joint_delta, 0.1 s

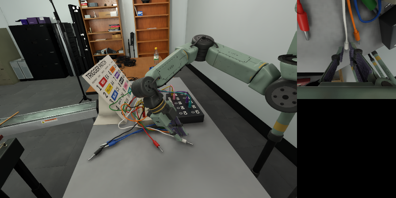R joints 44 108 -99 108 -49 96 84, 573 66 41, -52 -5 -85, -35 -90 27, 17. Torso joints 600. Base. Camera 579 494 447, 22 -84 -49, -97 -22 -6

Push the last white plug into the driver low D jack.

R503492490506488491499500 B500500500
